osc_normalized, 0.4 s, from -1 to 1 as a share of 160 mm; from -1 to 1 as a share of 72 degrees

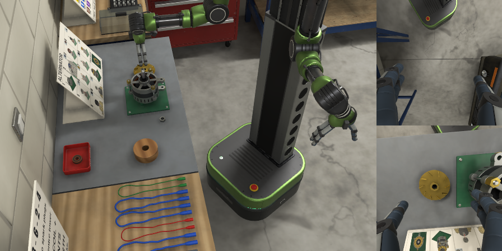R 378 -485 141, 1 2 -100, 49 87 2, 119, tips 0 -69 146, 12 68 146, -12 67 147. L 199 480 256, 0 0 -100, -81 59 0, 126, tips 0 75 145, 12 -74 147, -12 -74 147. Base. Camera 1175 893 1439, -40 -52 -76, -77 63 -3

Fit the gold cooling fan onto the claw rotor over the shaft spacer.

[-0.027, -0.042, -0.369, -0.002, 0.002, -0.009, -0.89, 0.000, 0.000, 0.000, 0.000, 0.000, 0.000, 0.000, 0.000, 0.000, 0.001, -0.002, 0.001, 0.000, 0.000, 0.000, -1.00, 0.000, 0.000, 0.000, 0.000, 0.000, 0.000, 0.000, 0.000, 0.000, 0.000, 0.000, 0.000]
